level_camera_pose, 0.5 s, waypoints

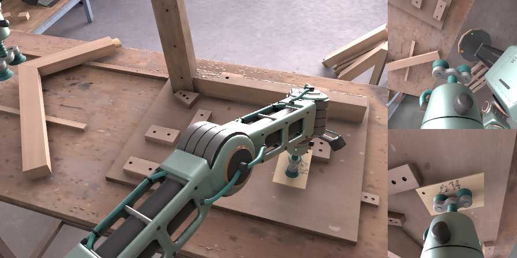R 198 738 620, 0 100 -1, -33 -1 -94, 0. L -348 384 571, 6 100 -3, -14 -2 -99, 40. Camera 781, -4 70 72, 100 6 0
R549685405500600499467499406000 L413596393506600497486498401040

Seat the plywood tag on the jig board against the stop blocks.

R549683405500600499467499405000
